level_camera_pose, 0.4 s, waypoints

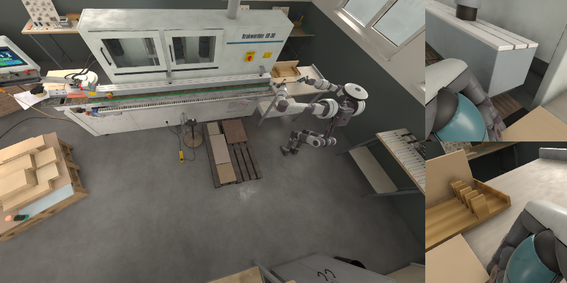R 1495 1483 1883, -55 74 39, 59 2 81, 0, tips 30 54 100, 26 60 154, 9 54 93. L 1027 1482 1785, 10 70 71, 97 10 -23, 0, tips 30 -54 100, 26 -58 153, 9 -55 93. Base. Camera 2396, 8 89 45, 100 -9 0
R874871721445574539559502581000t500500500i500500500m500500500 L757871696510570571597510477000t500500500i500500500m500500500 B500500500

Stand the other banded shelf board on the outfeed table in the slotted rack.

R869871719445574539559502581000t499500500i500499500 L762872696510570570597510477000t500499500i499497501
